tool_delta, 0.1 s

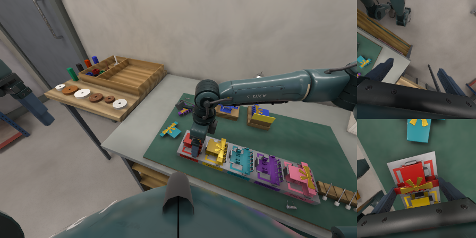R 76 412 286, 1 100 0, 38 -1 93, 100. L -343 205 199, 0 100 0, -100 0 0, 110. Base. Head 0 46. Camera 1310, 0 72 70, 100 0 0

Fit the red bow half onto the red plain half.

R500500504500500500492 B500500500 E500500
